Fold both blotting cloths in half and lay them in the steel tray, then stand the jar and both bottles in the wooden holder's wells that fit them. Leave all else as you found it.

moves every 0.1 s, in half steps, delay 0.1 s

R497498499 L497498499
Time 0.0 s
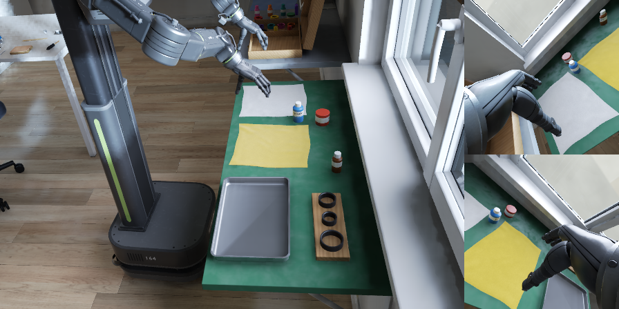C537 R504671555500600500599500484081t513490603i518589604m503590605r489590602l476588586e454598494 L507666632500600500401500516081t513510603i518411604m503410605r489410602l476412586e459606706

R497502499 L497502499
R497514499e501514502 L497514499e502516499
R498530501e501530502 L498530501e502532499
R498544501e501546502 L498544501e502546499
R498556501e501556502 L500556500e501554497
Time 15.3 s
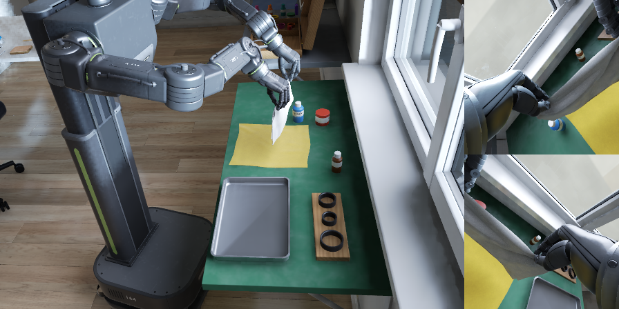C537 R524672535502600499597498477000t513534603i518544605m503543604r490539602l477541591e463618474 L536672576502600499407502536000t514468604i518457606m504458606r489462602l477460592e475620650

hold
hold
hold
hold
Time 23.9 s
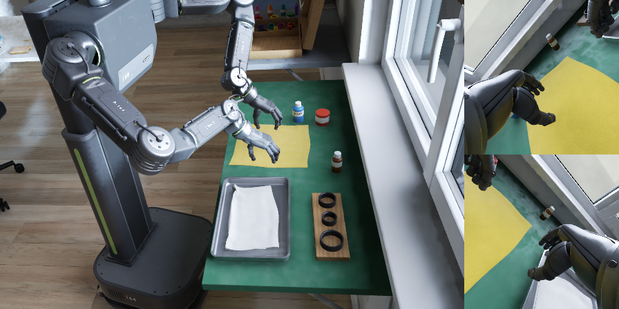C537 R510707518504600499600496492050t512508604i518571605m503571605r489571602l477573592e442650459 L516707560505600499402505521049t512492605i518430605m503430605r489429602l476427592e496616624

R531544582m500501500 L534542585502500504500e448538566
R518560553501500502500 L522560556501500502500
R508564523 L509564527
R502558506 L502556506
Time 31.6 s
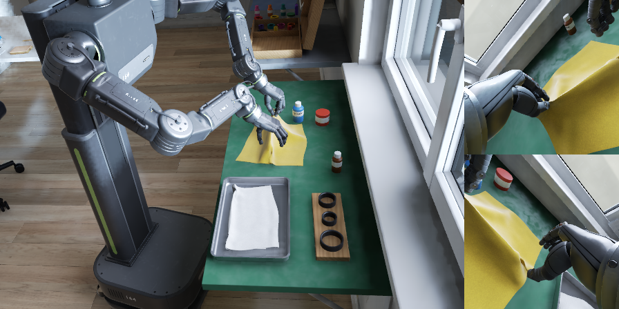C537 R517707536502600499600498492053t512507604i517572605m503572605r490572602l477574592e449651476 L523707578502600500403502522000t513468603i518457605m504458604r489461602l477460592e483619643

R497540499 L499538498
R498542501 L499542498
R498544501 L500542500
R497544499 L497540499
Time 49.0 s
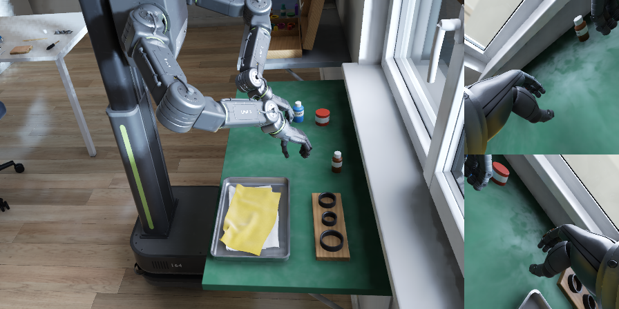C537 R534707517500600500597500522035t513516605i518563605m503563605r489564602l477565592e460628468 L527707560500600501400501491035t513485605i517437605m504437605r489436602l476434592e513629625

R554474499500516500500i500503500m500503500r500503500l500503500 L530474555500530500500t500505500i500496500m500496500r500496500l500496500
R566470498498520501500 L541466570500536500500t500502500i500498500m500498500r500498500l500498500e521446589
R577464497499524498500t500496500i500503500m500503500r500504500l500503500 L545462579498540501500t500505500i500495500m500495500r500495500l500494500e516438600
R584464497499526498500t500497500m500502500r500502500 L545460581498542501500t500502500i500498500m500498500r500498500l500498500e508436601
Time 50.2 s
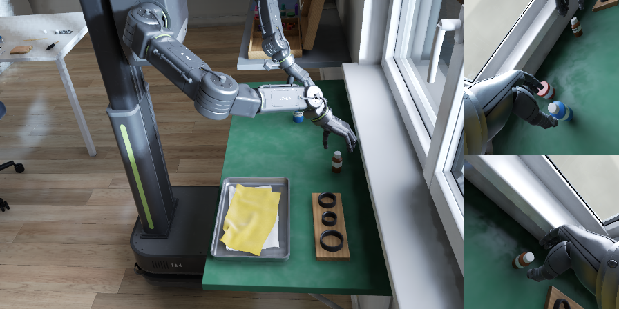C537 R566701515499600500599501490054t512506605i518573605m503573605r489573602l477575592e480631483 L546699592500600500413500550063t512499605i518423605m503423605r489422602l477422591e513612665

hold
L498500501
hold
R499502503500502500500t500501500i500499500m500499500r500499500l500501500 L498502501t500499500i500502500m500502500r501502500l500501500
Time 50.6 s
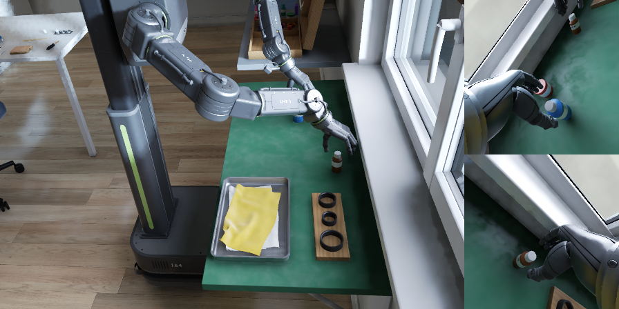C537 R566703515500600500599500490054t512506605i518573605m503573605r489573602l477575592e481632483 L546702592500600500414500550065t512500605i518422605m503422605r489421602l477422591e513614665

R501512508 L498514501t500498500m500501500
R503524512t500503500i500497500m500497500r500497500l500498500 L498528501t500493500i500505500m500502500r500503500l500501500
R501536513t501505500i500497500m500499500l500497500 L497540503t500497500i500502500m500502500
R499544507t500502500m500498500l500499500 L497546503t500497500i500503500m500502500r500503500l499499500
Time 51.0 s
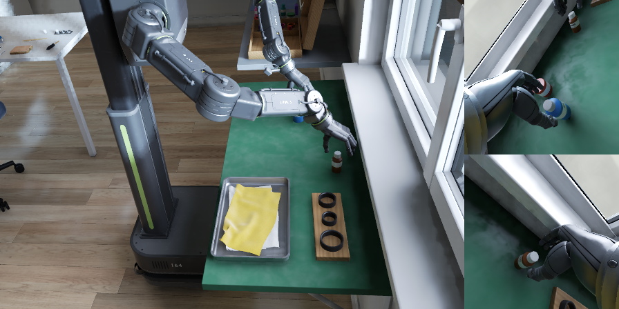C537 R567705515500600500599500489052t512507605i518572605m503571605r489572602l477574592e481633484 L546704592500600500414500550060t512497605i518425605m503423605r490424602l478426592e513616664

R499542503t500502500i500498500r500498500l500499499 L497544503499500498500t500500499i500501500m500502500
R498538501t500508499i500495500m500496500l500500499e510516518 L496538502t500497500i500503500
R498524501t500502500i500499500m500499500l499501499 L496524502t501490500i500506500m500503500e501516491
Rt500499500m500499500l499502499 Lt500501500i500499500m500501500
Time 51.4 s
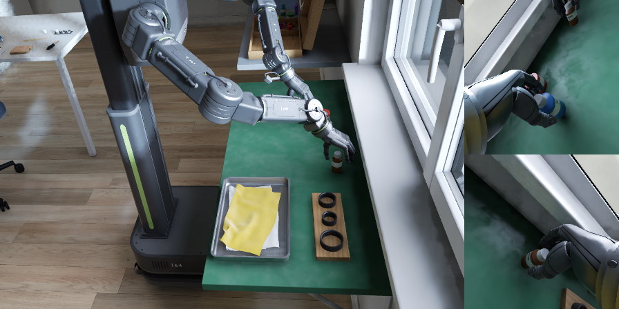C537 R567713516500600500599500489044t513512604i518568605m503569605r489569602l478568593e482637488 L546712593500600500413500550054t513494604i518428605m504426605r490426602l477425592e512623663

Rt500496500l499503499 Lt500503500
Rt500502500i500497500m500497500r500497500l499506498 Lt500498500i500503500m500503500r500503500l500502500
Rt500505500i500495500m500495500r500495500l499503498 Lt500496500m500505500r500505500l500504500
Ri500495500m500495500r500495500l499503498 Lt500496500i500505500m500505500r500505500l500504500
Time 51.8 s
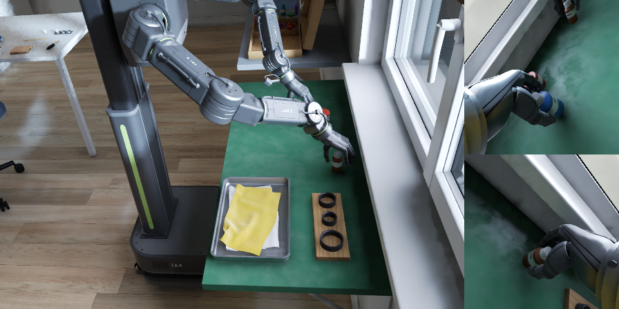C537 R567715516500600500599500489043t513512604i518567605m503567605r489568602l478568593e483638488 L546714593500600500414500550051t513492605i518429605m504428605r490427602l477426592e512623663

Rt500504500i500495500m500495500r500495500l499502498 Lt500496500i500505500m500505500r500505500l500504500
Rt500504500i500495500m500495500r500495500 Lt500496500i500505500m500505500r500505500l500504500
Ri500496500m500495500r500495500 Li500505500m500505500r500505500l500504500
Rt500504500i500496500m500495500r500496500l500497499 Lt500501500i500505500m500505500r500505500l500504500
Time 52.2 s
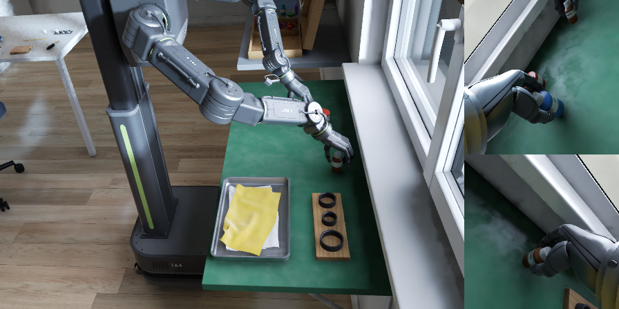C537 R567715516500600500599500489030t513518604i518560605m503561605r489562602l477569592e483638488 L546714593500600500413500550039t513487605i517436605m504435605r490434602l477432592e512623663

Rt500504500i500495500m500495500r500495500l500494500 Li501500500m500505500r500505500l500504500
Rt500501500i500499500m500499500r500494500l500493500 Li500499500m500505500r500505500l500504500
Rt500508498i500497499m500498499l500490500 Lt500495500i500503500m500500499r500506500l500507500
Rt501515496i500494498m500497498l500490500 Lt500487498i499507499m500501499
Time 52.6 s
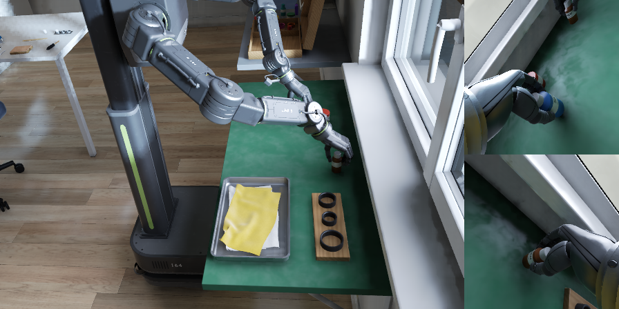C537 R567715516500600500599500489027t513518605i518558606m503557606r489555602l477564591e483638488 L546714593500600500413500550038t513489605i518438605m504439606r490440602l477437592e512623663

Rt501518495i499492498m500495498 Lt501481496i500510498m500503498
Ri499491498 Lt501487498i500507499m500504499
Ri499490498m501493498r500499500l500498500 Lt501489498i500507498m500505499
Ri500489497 Li499508498
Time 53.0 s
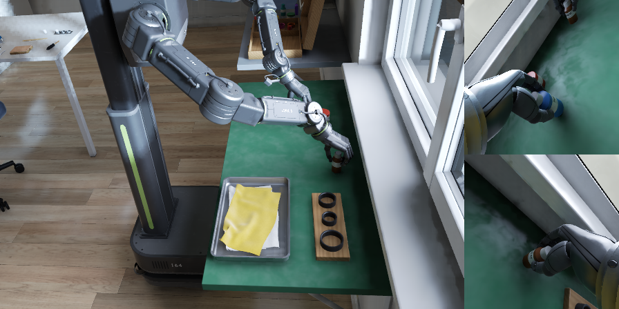C537 R567715516500600500599500489024t513521604i517558605m503558605r489553602l476555592e483638488 L546714593500600500413500550034t513485604i518439606m503438605r490444602l477442592e512623663

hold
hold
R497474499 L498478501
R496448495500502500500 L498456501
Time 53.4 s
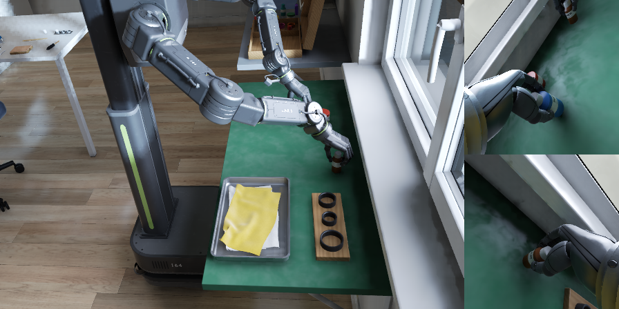C537 R567715516500600500599500489024t513521604i518558605m503558605r489552602l476554592e483638488 L546714593500600500413500550034t513486604i518439605m503439605r490445602l477442592e512623663

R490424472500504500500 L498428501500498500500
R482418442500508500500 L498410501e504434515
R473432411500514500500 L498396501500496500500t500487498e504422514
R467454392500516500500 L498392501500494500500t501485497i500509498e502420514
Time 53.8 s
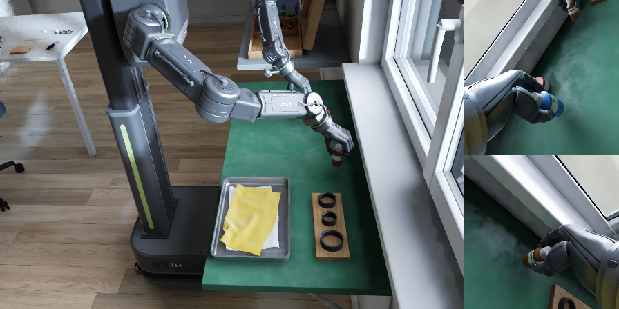C537 R566704512500600500599500487024t513521604i518557605m504558605r489552602l476553592e480632482 L546703593500600500413500549034t513486604i518439605m503439605r490445602l477442592e513616665

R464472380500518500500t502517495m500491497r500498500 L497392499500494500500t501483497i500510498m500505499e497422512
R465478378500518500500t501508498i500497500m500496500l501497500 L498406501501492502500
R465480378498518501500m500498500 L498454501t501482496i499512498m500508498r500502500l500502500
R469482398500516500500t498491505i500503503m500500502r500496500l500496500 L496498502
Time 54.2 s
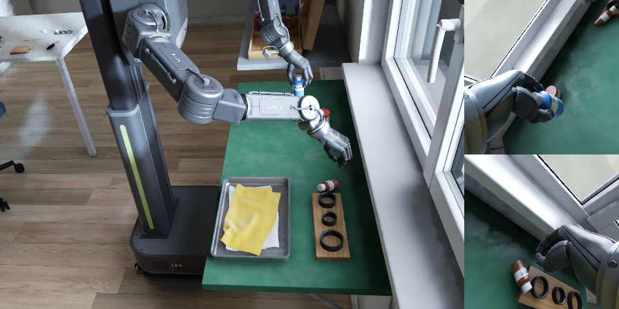C537 R560697491500600500597500476000t514537600i518548603m504550603r489550602l477553592e470626473 L546685593501600500411501546034t513485604i518439605m503438605r490445602l477442592e512602668

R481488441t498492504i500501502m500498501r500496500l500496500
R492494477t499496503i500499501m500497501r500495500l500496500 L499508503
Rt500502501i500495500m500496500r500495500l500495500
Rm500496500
